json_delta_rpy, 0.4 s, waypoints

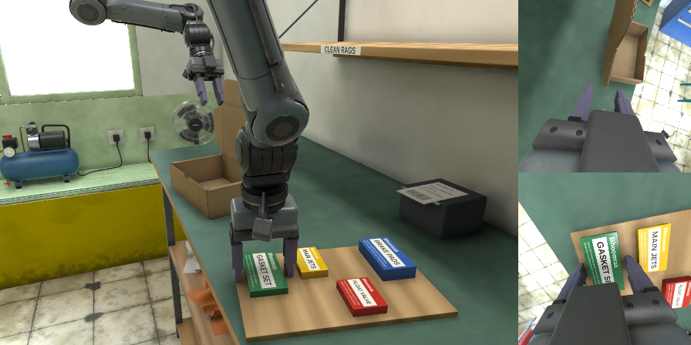R 144 -378 23, 4 9 -99, 91 -43 0, 72. L 353 173 210, -10 -57 -82, -99 5 9, 41. Base. Camera -169 -836 378, 53 79 -32, 83 -56 -1

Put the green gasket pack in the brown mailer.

{"right": {"position": {"x": -0.9, "y": -0.6, "z": 0.6}, "rotation": {"roll": 0.1, "pitch": 0.1, "yaw": -0.5}, "grip": 0.71}, "left": {"position": {"x": -0.7, "y": 0.7, "z": 0.0}, "rotation": {"roll": 0.2, "pitch": 0.2, "yaw": 0.7}}, "base": {"forward": -0.2, "left": 0.4, "turn_left": 0.0}}
